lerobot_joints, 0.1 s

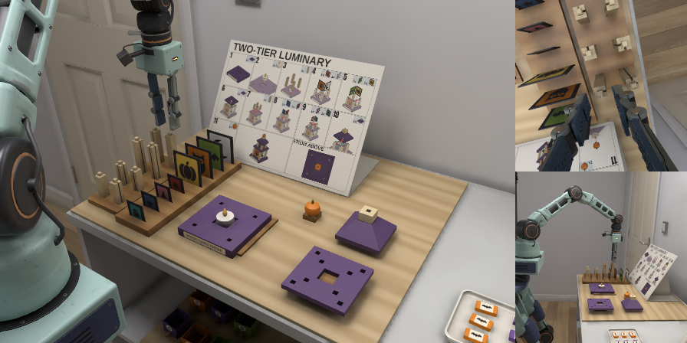R joints -36 49 -16 72 14 61 18, 573 275 956, 0 0 -100, -1 100 0, 34. Torso joints 388. Base. Camera -156 -507 1447, 69 50 -53, 57 -82 -3
{"j1.pos": -35.8, "j2.pos": 48.6, "j3.pos": -15.6, "j4.pos": 72.1, "j5.pos": 13.6, "j6.pos": 61.3, "j7.pos": 18.2, "grip.pos": 25, "t1.pos": 388.0, "forward.pos": 0.0, "left.pos": 0.0, "turn_left.pos": 0.0}

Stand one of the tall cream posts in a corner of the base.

{"j1.pos": -35.7, "j2.pos": 49.0, "j3.pos": -15.5, "j4.pos": 72.3, "j5.pos": 13.7, "j6.pos": 60.6, "j7.pos": 18.1, "grip.pos": 25, "t1.pos": 387.9, "forward.pos": -0.1, "left.pos": 0.0, "turn_left.pos": 0.0}
